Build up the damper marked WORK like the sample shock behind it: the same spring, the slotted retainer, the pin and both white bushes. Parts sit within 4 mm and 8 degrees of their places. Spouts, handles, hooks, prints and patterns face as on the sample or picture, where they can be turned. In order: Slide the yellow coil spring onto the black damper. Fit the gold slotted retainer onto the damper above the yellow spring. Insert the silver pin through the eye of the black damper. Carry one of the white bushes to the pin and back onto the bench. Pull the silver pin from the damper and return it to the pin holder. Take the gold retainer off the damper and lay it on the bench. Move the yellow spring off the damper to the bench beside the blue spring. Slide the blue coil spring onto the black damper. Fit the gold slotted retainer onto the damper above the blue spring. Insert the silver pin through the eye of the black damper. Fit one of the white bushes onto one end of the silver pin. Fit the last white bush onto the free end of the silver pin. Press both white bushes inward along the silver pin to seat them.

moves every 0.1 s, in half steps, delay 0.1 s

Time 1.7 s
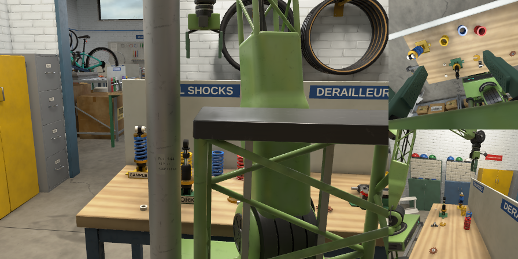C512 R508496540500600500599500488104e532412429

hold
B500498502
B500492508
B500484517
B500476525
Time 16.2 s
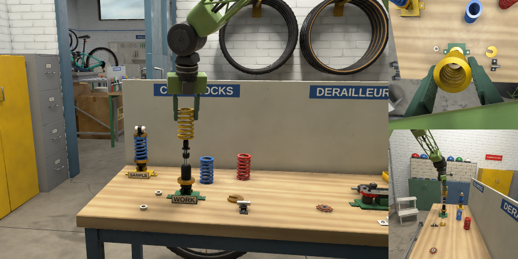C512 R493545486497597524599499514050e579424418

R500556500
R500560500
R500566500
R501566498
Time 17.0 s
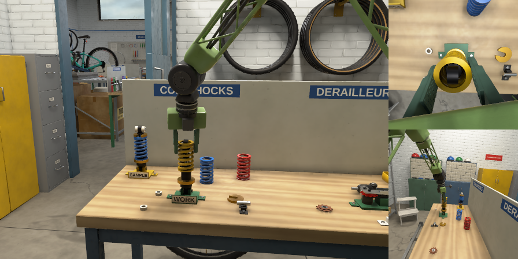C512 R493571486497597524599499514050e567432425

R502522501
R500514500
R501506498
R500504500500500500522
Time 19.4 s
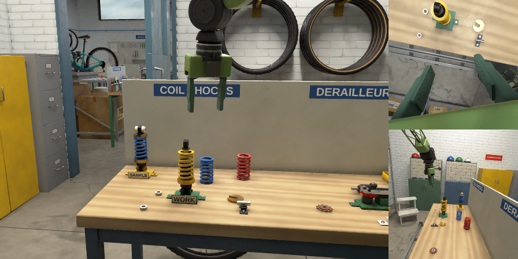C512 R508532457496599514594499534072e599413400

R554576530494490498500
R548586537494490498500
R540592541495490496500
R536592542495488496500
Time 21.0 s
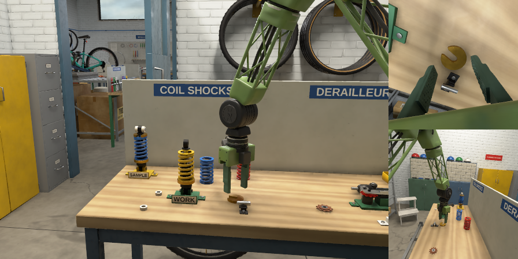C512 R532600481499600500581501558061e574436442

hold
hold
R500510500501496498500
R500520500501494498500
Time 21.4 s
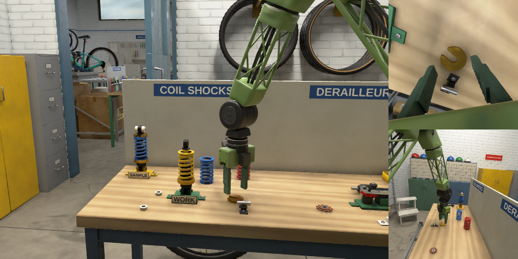C512 R532600481499600500581500558061e574436443

R500528500500494500500
R502528501500494500500
R502524501
R500516500
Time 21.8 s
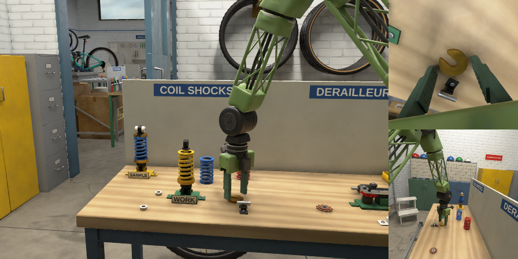C512 R532605481500600500578500562061e571439445

R500506500
hold
hold
R500500500500500500482
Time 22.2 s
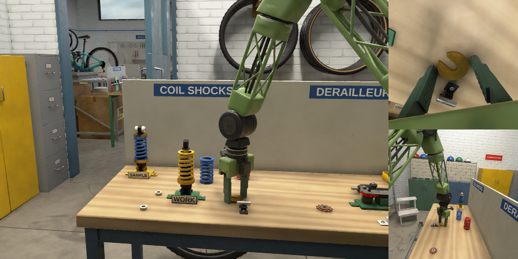C512 R533608481500600500578500562061e570440447

hold
hold
hold
hold
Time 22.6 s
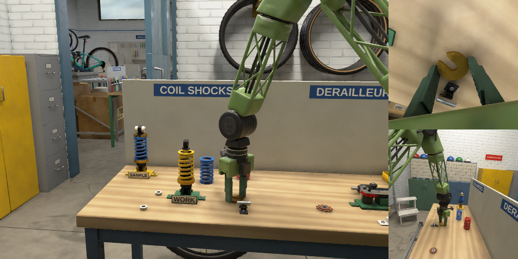C512 R533608481500600500578500562050e570441447

hold
R500496500500498500490
R500492500500494500500
R497482503500486500500
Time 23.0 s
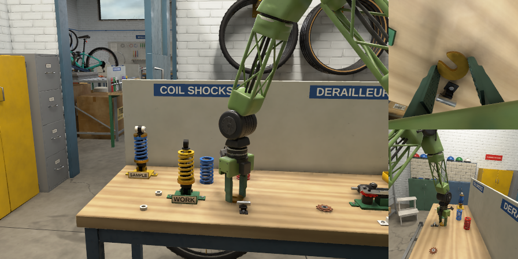C512 R533607481500600500577500563050e570440446

R493472504500476500500
R490464507500470500500
R485462510500466500500
R481464515500464500500
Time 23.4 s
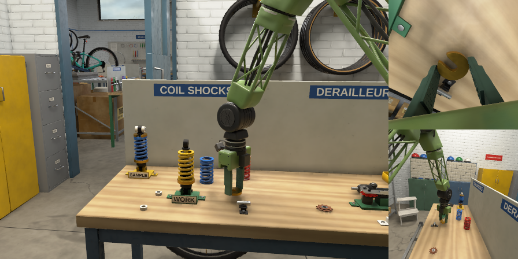C512 R531601482500600500564500577050e572438444

R479464517500462500500
R478466519500462500500
R476466518500462500500
R474468519500464500500
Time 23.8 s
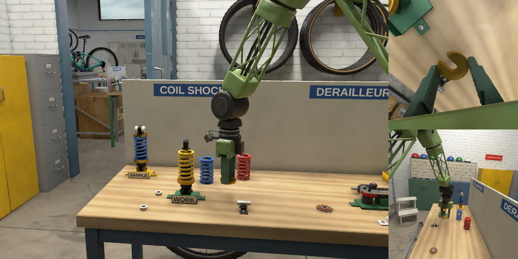C512 R526593486500600500540500592050e575435441

R474468519500464500500
R473468521500462500500
R472470519500462500500
R472472519500464500500
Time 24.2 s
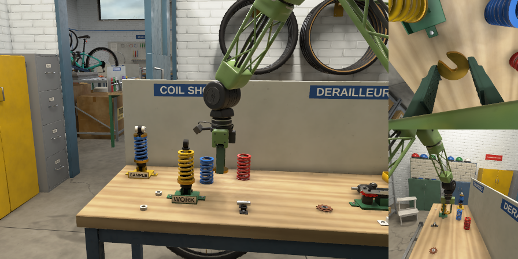C512 R520586490500600500512500599050e575434440

R471470521500464500500
R471470521500462500500
R469472520500462500500
R469474520499464502500
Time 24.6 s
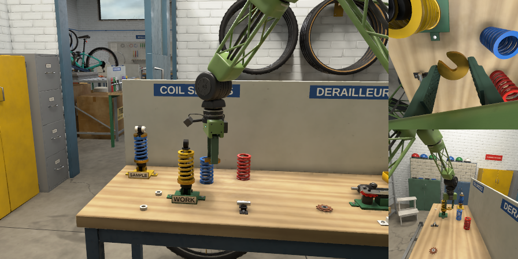C512 R514579495500600500484500599050e575434440

R469474520499464502500
R468474518500462500500
R466474517502462501500
R466474515502464501500
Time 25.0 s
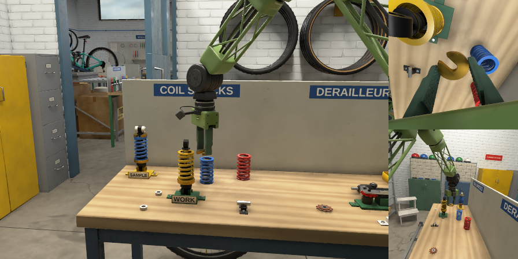C512 R507574499500600500457500590050e573436441

R465474513500464500500
R464478510500462500500
R463480504500464500500
R468486495500470500500
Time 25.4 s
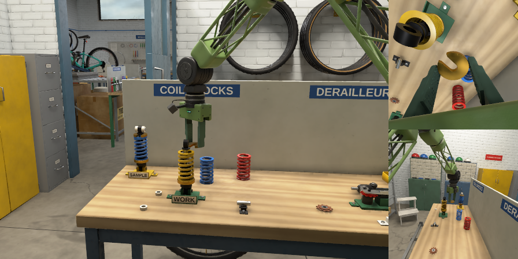C512 R499569501500600500433500574050e571437441

R477498485500474500500
R486504484500480500500
R494504486499488502500
R498504493499494502500
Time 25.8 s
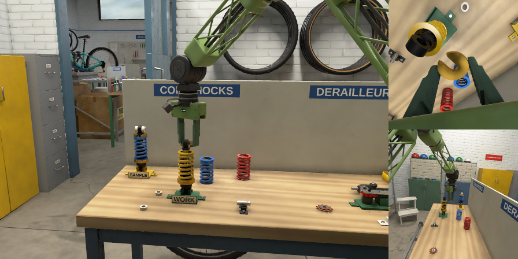C512 R495568499500600500421500561050e568438439

hold
hold
R500500492501498498500
R501502484
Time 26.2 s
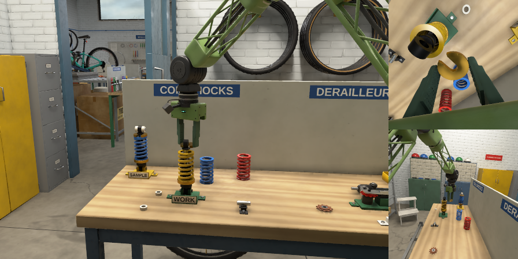C512 R495568498500600500420500560050e568438439

R498504479500498500500
R499504481
R497502480
R498500479
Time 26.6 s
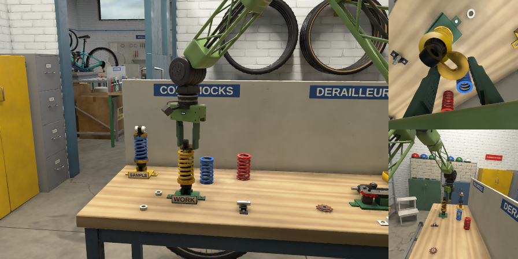C512 R494569494500600500419500559050e568437437

R496500476
R496500476
R497500474
R499500475
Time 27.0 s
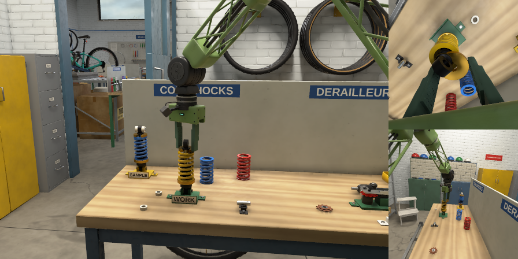C512 R493569489500600500419500559050e568436434

R498500479
R498500485
R498500491
R499500496500500500514
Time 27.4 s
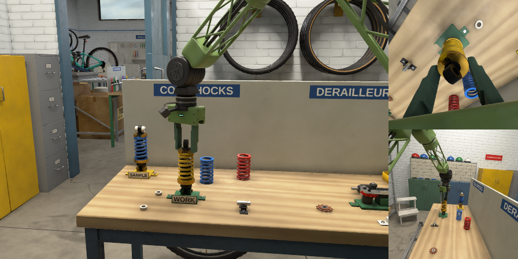C512 R493569484500600500419500559050e568435432

hold
hold
hold
R502498501
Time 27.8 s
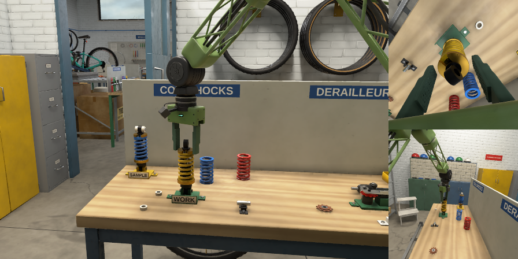C512 R493569484500600500419500559064e568435431

R505488504
R507474510500502500500
R517450521500510500500
R527430531500520500500
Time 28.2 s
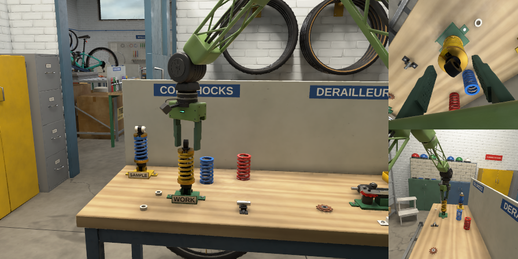C512 R494565486500600500420500560064e569434431

R537416538500526500500
R544416544500526500500
R552422544500526500500
R561434540500526500500
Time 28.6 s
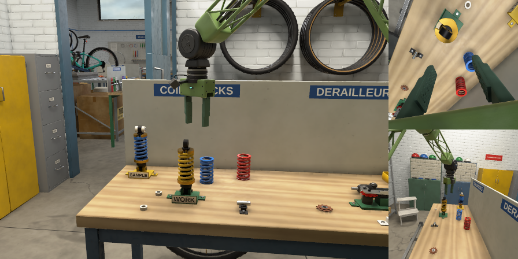C512 R503547494500600500433500574064e579428430

R566456531501524498500
R567480521501520498500
R567512507500520500500
R569538491500522500500
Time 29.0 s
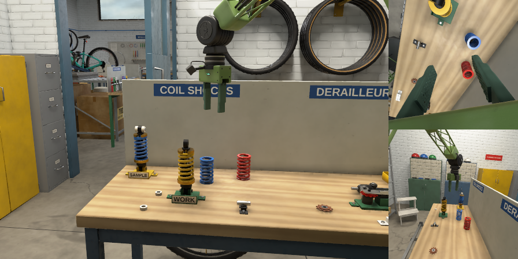C512 R517540500500600500446500584064e590423429

R566560473500524500500
R559576461500526500462
R549584452499528498500
R541586445499528498500
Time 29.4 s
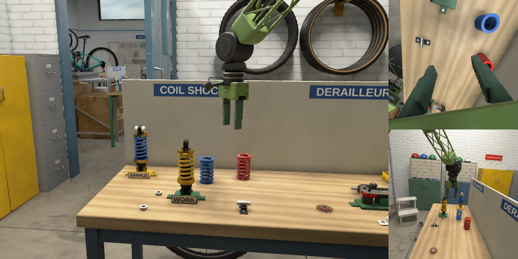C512 R531554494500600500463500593057e596421428

R532586440500528500500
R526586439500528500500
R522586438500528500500
R518588437500528500500
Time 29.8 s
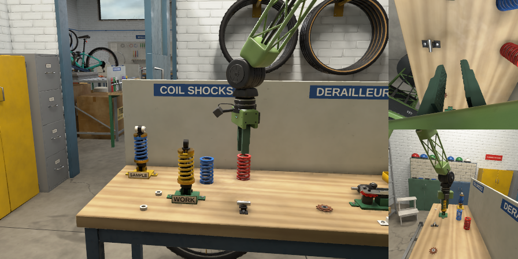C512 R538573481500600500484500599026e593422428

R516584436500526500500
R511580441498526499500
R507572452498522499500
R506560466500518500500
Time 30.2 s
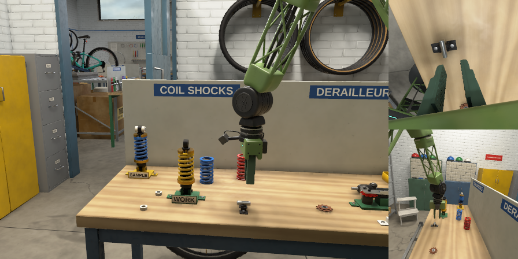C512 R541591468500600500504500600026e584426431

R502540480500512500500
R500524492500506500500
R501512498
hold
